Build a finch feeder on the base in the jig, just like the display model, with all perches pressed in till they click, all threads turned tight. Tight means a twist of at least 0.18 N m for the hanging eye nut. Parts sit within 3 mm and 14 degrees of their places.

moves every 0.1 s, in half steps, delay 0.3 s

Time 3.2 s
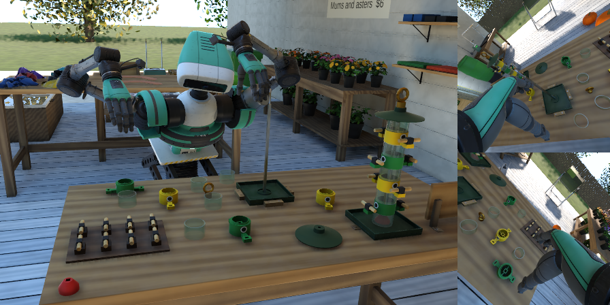C518 R421583554499600501548501412096t515488623i521606624m504606625r487607622l472604602e355563633 L518562583500600500451500587096t515512623i521394624m504394625r487393622l472396602e559551660

hold
Lm500502500
Li498500500m500519499r500511501l500502501
Li496500500m500544485r500542494l502524507
Li495500500m501555462r502563467l506554496
Lm502540457r503550448l507560468
Li498500500m502517470l505538455
Lm501504488l501511465
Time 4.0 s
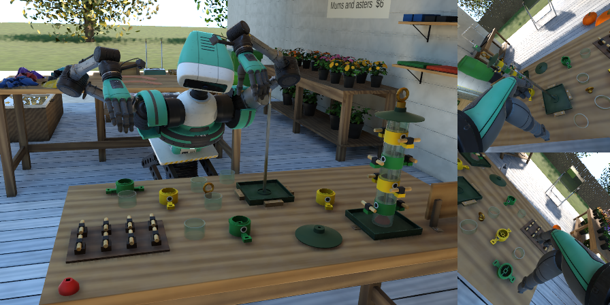C518 R421583554499600500548501413096t515488623i521606624m504606625r487607622l472604602e355563633 L518562583500600500451500587080t515512623i517394624m504440608r488439613l474424609e559551660

Lm500501494l500500486
Lm500500495r500499495l500499494
Rm500498500
Ri498500500m500481499r500489501l500498501
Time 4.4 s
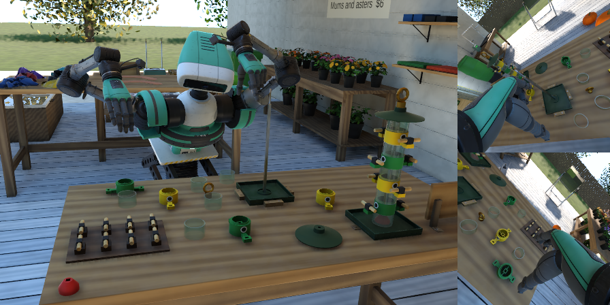C518 R421583554499600500548501413096t515488623i521606624m504606625r487607622l472604602e355563633 L518562583500600500451500587072t515512623i515395624m506457578r490461570l478462563e559551660

Ri496500500m500456485r500458494l502476507
Ri495500500m502445462r502437467l506446496
Rm502460457r503450448l507440468
Ri498500500m502483470l505463455
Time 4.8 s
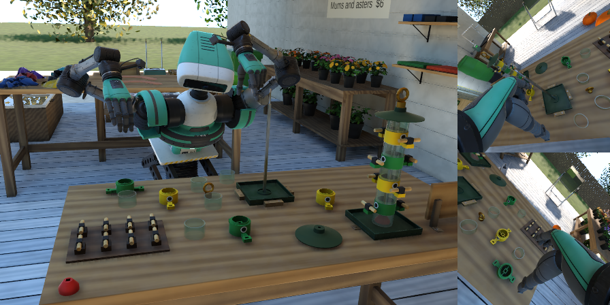C518 R421583554499600500548501413091t515488623i519605624m504583622r487589622l472597606e355563633 L518562583500600500451500587072t515512623i515394624m506457574r490460566l479461560e559551660

Rl501489465
Rm500499494l500500486
Rm500500495r500501495l500501494
L511502506500502500500
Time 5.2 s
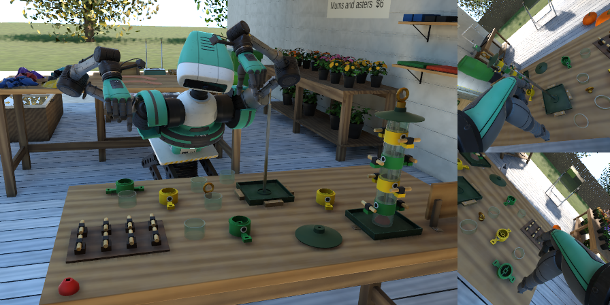C518 R421583554499600500548501413072t515488623i516605624m506543579r490539571l479538566e355563633 L518562583500600500451500587072t515512623i515394624m506457574r490460566l479461560e559551660

Rr500500498 L529506516500506500500
Rr500500499 L557514530500514500500
R501498502 L585520543500520500500
L605524554500526500500e582552577
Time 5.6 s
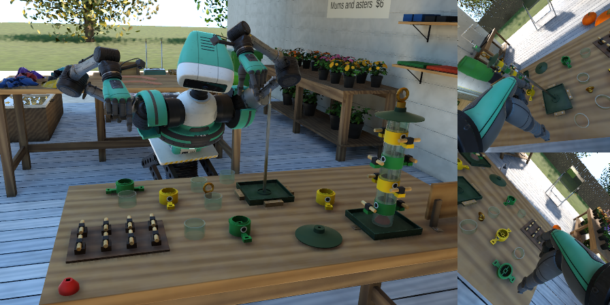C518 R421583554499600501548501413072t515488623i515606624m506543574r490540567l479539560e355563633 L520563584500600500453500588072t515512623i515394624m506457574r490460566l479461560e562552662

L614524559500528500500e576556589
L614518561500530500500e565558592
L617514562500530500500e552560588
L619510561502528499500e537550584
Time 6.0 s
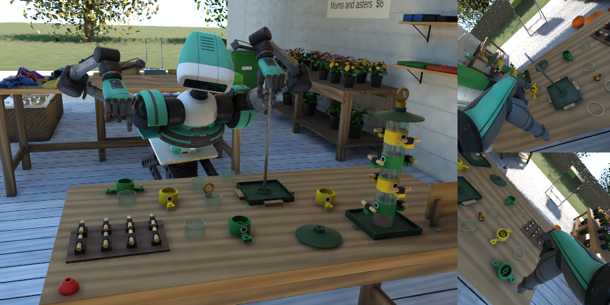C518 R421583554499600501548501413072t515488623i515606624m506543574r490540566l479539560e355563633 L540568594500600500468500595072t515512623i515394624m506457574r490460566l479461560e577562676

L620508558502526499500
L616502556500522500500
L610500552500518500500
L591500543502514499500
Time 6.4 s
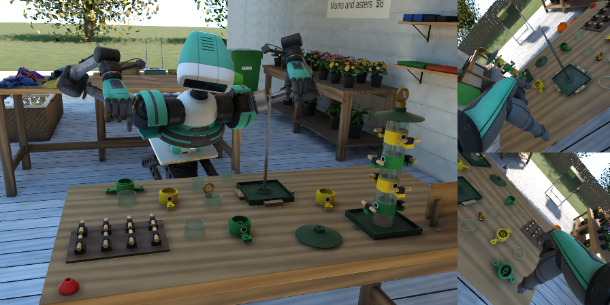C518 R421583554499600501548501413072t515488623i515606624m506543574r490540566l479539560e355563633 L564570607500600500488500599072t515512623i515394624m506457574r490460566l479461560e586573694

L568502529502510499500
L538500516
L514500507
hold
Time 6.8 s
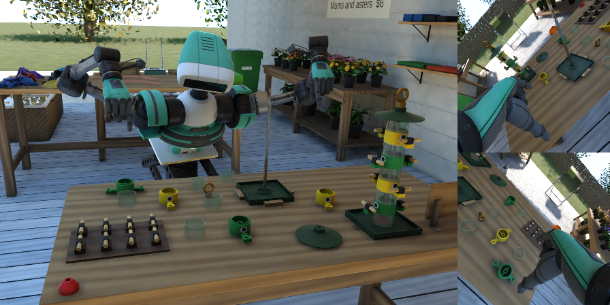C518 R421583554499600501548501413072t515488623i515606624m506543574r490540566l479539560e355563633 L584571616499600500499500600072t515512623i515394624m506457574r490460566l479461560e588579701

hold
hold
R499490503e493508490 L499488503
R498472505497500499500e485512476 L498470505497500499500e500494485
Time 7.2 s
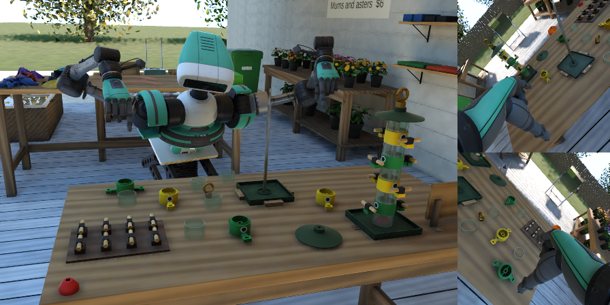C518 R421583554499600501548501413072t515488623i515606624m506543574r490540566l479539560e355563633 L586571617500600500499500600072t515512623i515394624m506457574r490460566l479461560e588579702

R496452506e481504467 L494448507e499488472
R495444504e486490463 L495442504e495482465
R498446501e492482462 L499444503e490474467
R501456497e496482467 L503458497e489476470
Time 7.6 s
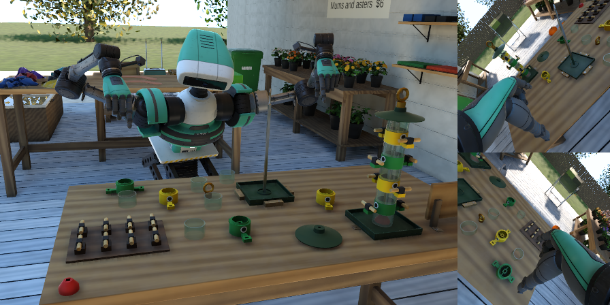C518 R421577555500600499548499413072t515488623i515606624m506543574r490540566l479539560e353565629 L585565617500600499499501600072t515512623i515394624m506457574r490460566l479461560e588578699

R505470496503500501500e498486470 L504474494e488482477
R504490494e499496474 L505494491503500501500e489496481
R502502495e500506485 Le494506485
L501506497
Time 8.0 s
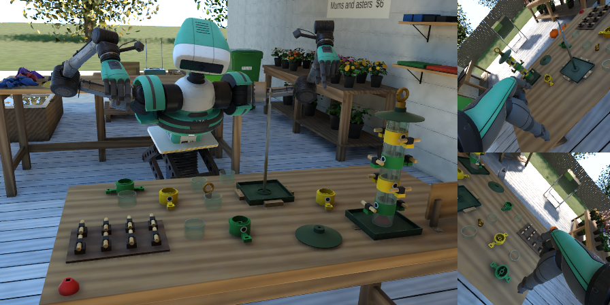C518 R421568555500600500548500413072t515488623i515606624m506543574r490540566l479539560e352561622 L585555617500600499499501600072t515512623i515394624m506457574r490460566l479461560e585573693

hold
hold
hold
B502499501
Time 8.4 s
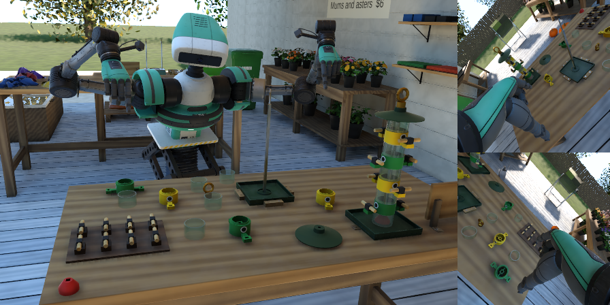C518 R421569554499600501549501413072t515488623i515606624m506543574r490540566l479539560e352562620 L586556616499600500499500600072t515512623i515394624m506457574r490460566l479461560e585574691

B508495502
B516491504
B523487506
B529484508
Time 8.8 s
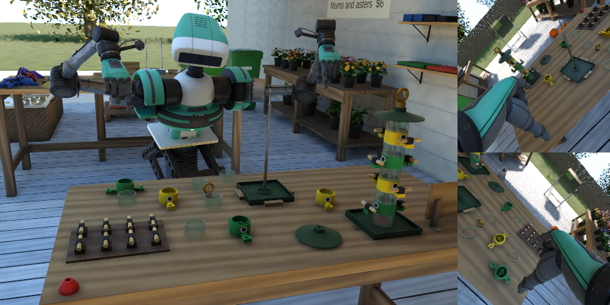C518 R422568553499600500549500413072t515488623i515606624m506543574r490540566l479539560e352562619 L586556616500600499499501600072t515512623i515394624m506457574r490460566l479461560e585574690

B534481509
B537480510
B537480510
B537480510
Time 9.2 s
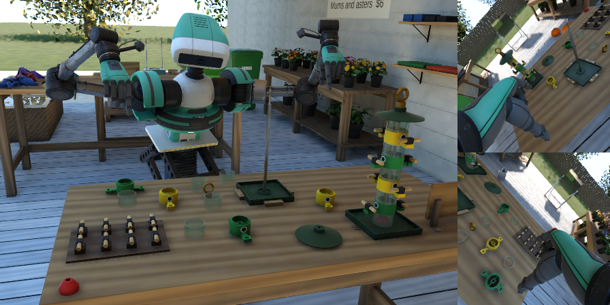C518 R425568539499600500551500414072t515488623i515606624m506543574r490540566l479539560e354562604 L588556606500600500497500600072t515512623i515394624m506457574r490460566l479461560e585574680

B534481509
B531483508
B525486506
B518489505
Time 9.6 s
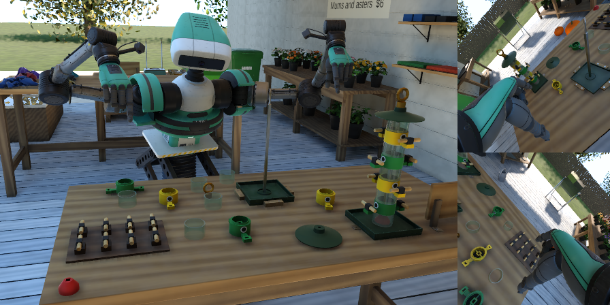C518 R430568521499600500553501415072t515488623i515606624m506543574r490540566l479539560e357562584 L591556592499600500494500600072t515512623i515394624m506457574r490460566l479461560e586574666

B510494503
hold
hold
hold
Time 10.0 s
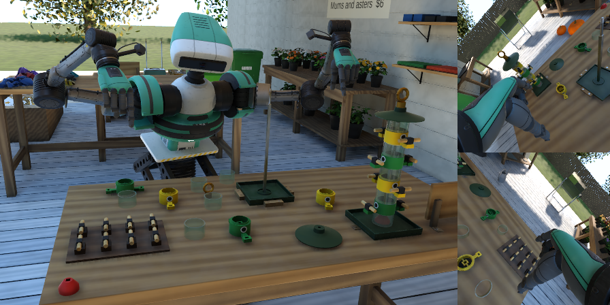C518 R432569511499600501554501416072t515488623i515606624m506543574r490540566l479539560e358562573 L592556584499600500492500600072t515512623i515394624m506457574r490460566l479461560e586574659

hold
hold
hold
R501498502
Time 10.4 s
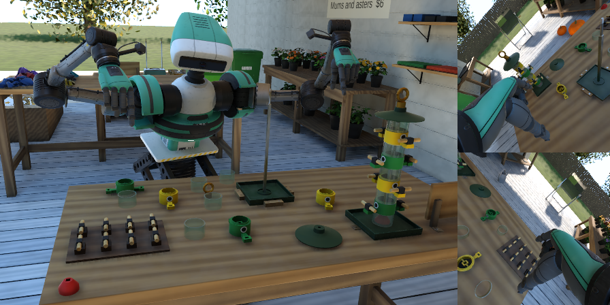C518 R432568512499600500554500416072t515488623i515606624m506543574r490540566l479539560e358562573 L592556585500600500492500600072t515512623i515394624m506457574r490460566l479461560e586574659

hold
hold
hold
R497514484501512497500t500504501i500496501
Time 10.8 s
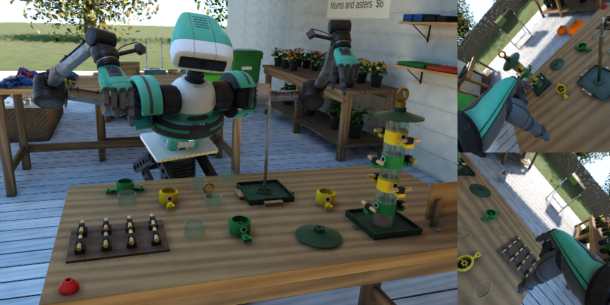C518 R432568511499600500554500416072t515488623i515606624m506543574r490540566l479539560e358562573 L592556585500600500492500600072t515512623i515394624m506457574r490460566l479461560e586574659

R494532466504528494500t500510501i500491501
R487556440504544489500t500511501i500489501
R481572419505558487500t500513500i500487500
R478580405504566485500t500512500i500487500
R478578400502570484500i500494500
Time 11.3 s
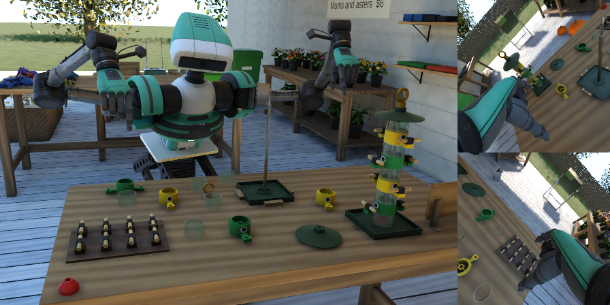C518 R432572507502600502543501410061t515495624i515598625m506543574r490540566l479539560e358562573 L592556585500600500492500600072t515512623i515394624m506457574r490460566l479461560e586574659

R481566412498564486500t500516500i500484500m500500499r500500499l500500499
R482556425497556488500t500502500i500497500m501500500r500501500l501500500e536610443
R483550431497554488500t500510499i500490499m500500499r500500499e546606447
R487554421494560487500t500497500i500504500m500500501r500500501
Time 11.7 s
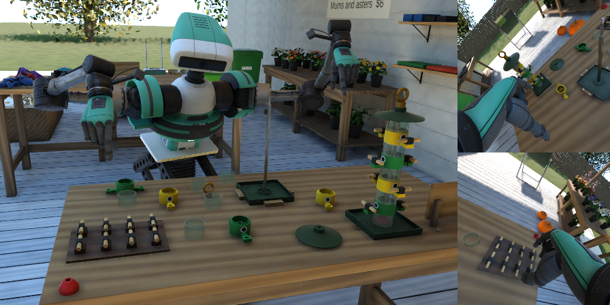C518 R428588488514599501498501400041t515508624i515585625m506543574r490540566l479539560e362571565 L592556585500600500492500600072t515512623i515394624m506457574r490460566l479461560e586574659

R486564410494568485500t500498500
R489570400492574486500
R489570396488576488500
R492572392486574489500r500500499
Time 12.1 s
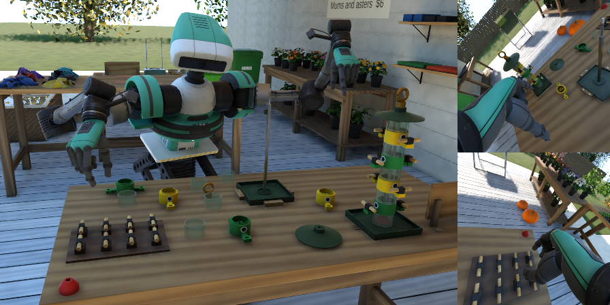C518 R425598474521598493464501407029t515516624i515577625m506543574r490540566l479539560e369586557 L592556585500600500493500600072t515512623i515394624m506457574r490460566l479461560e586573659

R494574393485570491500
R499572400486562493500
R502568410487554495500
R501558432490540498500
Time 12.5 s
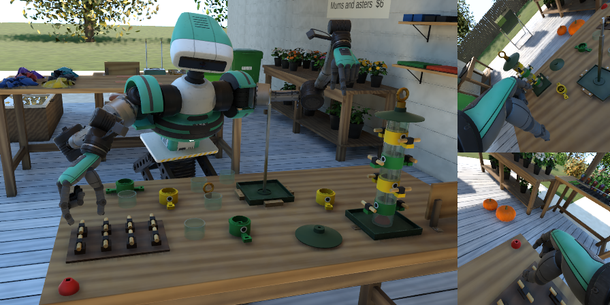C518 R422614449521594472419501441035t515512624i515581625m506543575r490540566l479539560e393599545 L592556585500600500492500600072t515512623i515394624m506457574r490460566l479461560e586574659

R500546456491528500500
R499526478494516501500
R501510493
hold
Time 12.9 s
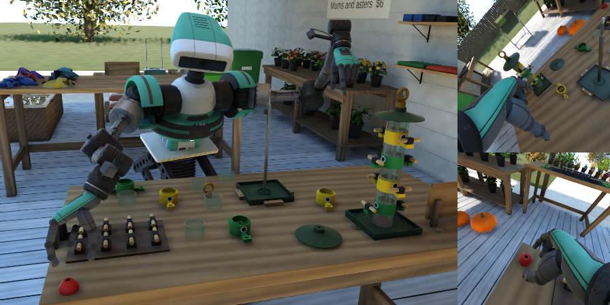C518 R421627432513591460404501471035t515512624i515581625m506543575r490540566l479539560e413597539 L592556585500600500492500600072t515512623i515394624m506457574r490460566l479461560e586574659

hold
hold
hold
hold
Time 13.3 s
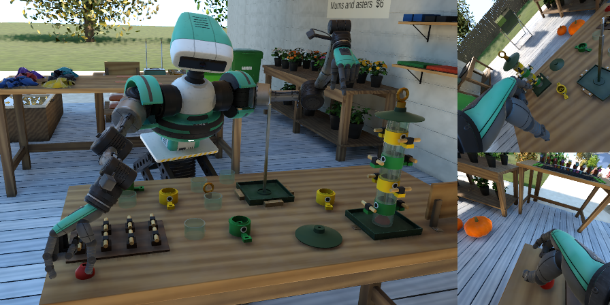C518 R422629430511590458403500476035t515512624i515581625m506543575r490540566l479539560e416596538 L592556585500600500492500600072t515512623i515394624m506457574r490460566l479461560e586574659

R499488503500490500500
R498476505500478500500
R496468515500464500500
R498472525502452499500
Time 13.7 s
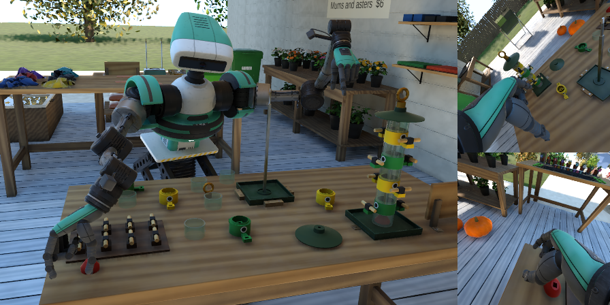C518 R422629430510590458403500476035t515512624i515581625m506543575r490540566l479539560e416596538 L592556585500600500492500600072t515512623i515394624m506457574r490460566l479461560e586574659

R501484537500442500500
R505498541499436498500
R505512541499440498500
R505522535500446500500
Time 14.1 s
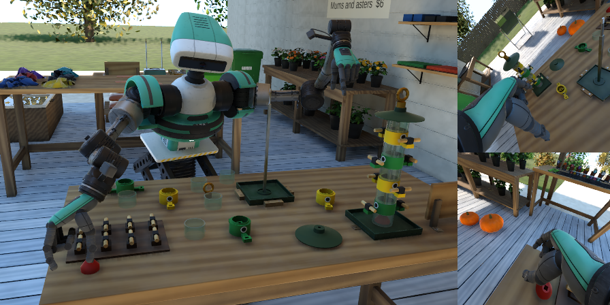C518 R422624434522590463414500450035t515512624i515581625m506543575r490540566l479539560e399601543 L592556585499600500493500600072t515512623i515394624m506457574r490460566l479461560e586574659

R500526529500458500500e445494529
R495522519501472497500
R493512510501486497500
hold
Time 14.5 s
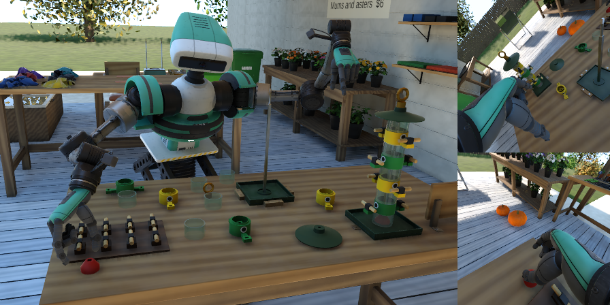C518 R423626442533590473437500422035t515512624i515581625m506543575r490540566l479539560e386603550 L592556585499600500493500600072t515512623i515394624m506457574r490460566l479461560e586574659

hold
hold
hold
hold
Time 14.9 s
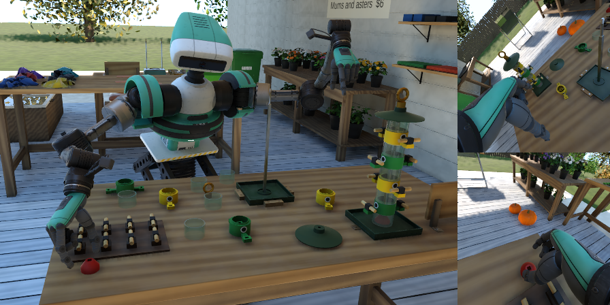C518 R423630445538590478448501414035t515512624i515581625m506543575r490540566l479539560e381602553 L592556585500600500492500600072t515512623i515394624m506457574r490460566l479461560e586573659

hold
R502498505498492501500t500504500i500497500m500500499
R502498510498482501500t501514499i501487499m500500497r500500498l500500498
R504496514500474500500t500505500i500495500m500500499r499500500l500500499
R504496514500470500500t499497500i499503500m500500501r500500501l500500501
R503494512500474500500l500500501
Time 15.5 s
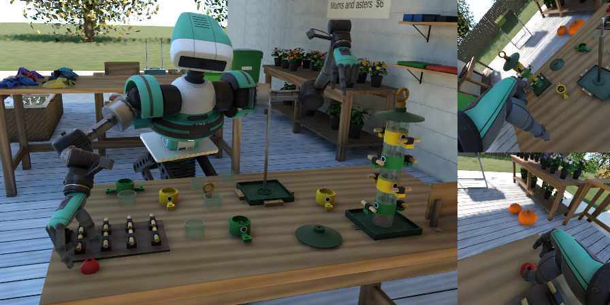C518 R423629445538590479451500413032t515514624i515580625m506544574r490540566l479539560e380602554 L592556585500600500492500600072t515512623i515394624m506457574r490460566l479461560e586573659

R502496510500480500500
R502498505500488500500i500501500
hold
hold
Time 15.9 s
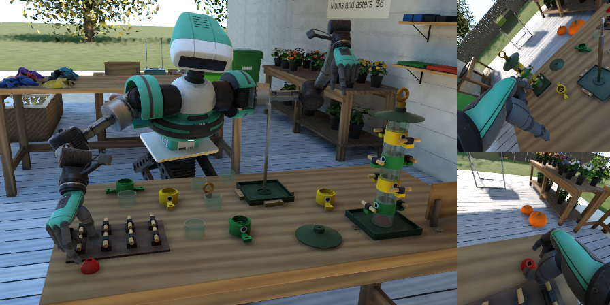C518 R424629448541590486468500405031t515515624i515579625m506543574r490540566l479539560e377600555 L592556585500600500492500600072t515512623i515394624m506457574r490460566l479461560e586573659

hold
R498498501
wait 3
R500502500
R500506500500502500500
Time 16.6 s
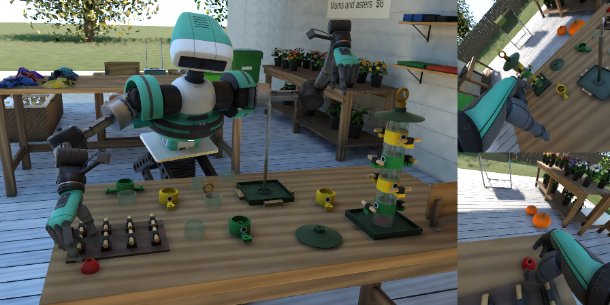C518 R424629448542590488472500404033t515514624i515579625m506544574r490540566l479539560e377600555 L592556585500600500492500600072t515512623i515394624m506457574r490460566l479461560e586573659

R500512500
R500512500500504500500
R499512498
R499510498500502500500
R498512501500502500500
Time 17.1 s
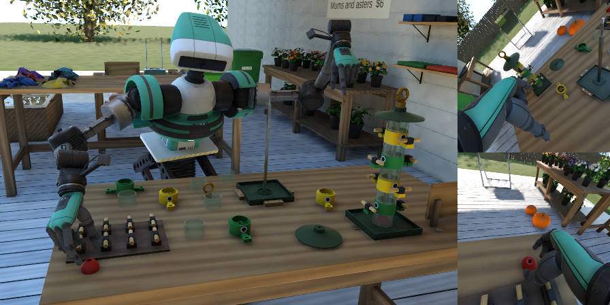C518 R424631448541590487470500404033t515514624i515579625m506544574r490540566l479539560e377601555 L592556585500600500492500600072t515512623i515394624m506457574r490460566l479461560e586573659

R500512500
R500510500
R500510500
R500512500
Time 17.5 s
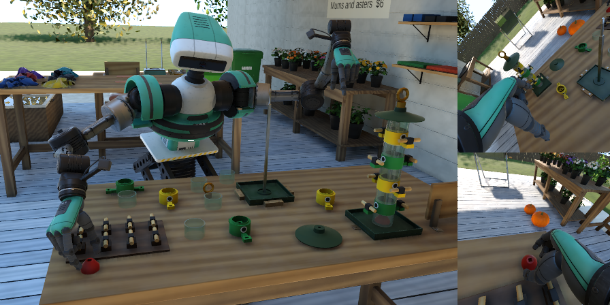C518 R424633448541590487469500405033t515514624i515579625m506544574r490540566l479539560e377602556 L592556585500600500493500600072t515512623i515394624m506457574r490460566l479461560e586573659

R500512500
R501512502
R501510502
R500510500
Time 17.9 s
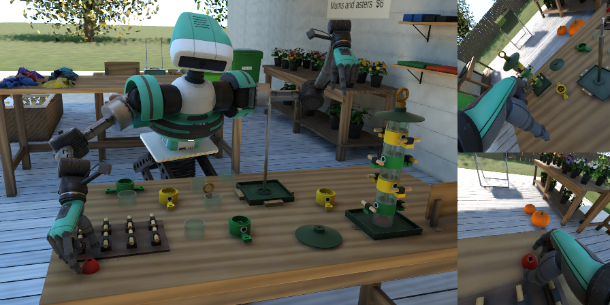C518 R424636448541590487469500405033t515514624i515579625m506544574r490540566l479539560e377602556 L592556585500600500492500600072t515512623i515394624m506457574r490460566l479461560e586573659

R500510500
R498510501
R500500500
R500498500
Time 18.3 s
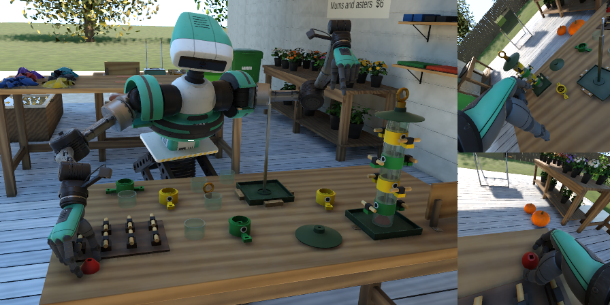C518 R424638448541590487469500405033t515514624i515579625m506544574r490540566l479539560e377603556 L592556585500600500493500600072t515512623i515394624m506457574r490460566l479461560e586573659

hold
hold
hold
hold
